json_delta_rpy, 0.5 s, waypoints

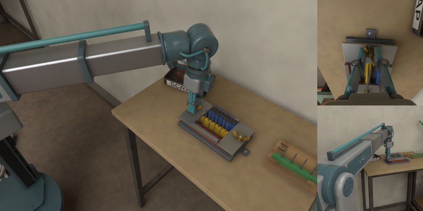R 509 637 57, 0 0 -100, -11 99 0, 17. Base. Camera 830 180 609, -52 48 -71, 70 71 -2

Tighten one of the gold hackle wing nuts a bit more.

{"arm": {"rotation": {"roll": -0.1, "pitch": 0.1, "yaw": -22.4}, "grip": 0.00}}
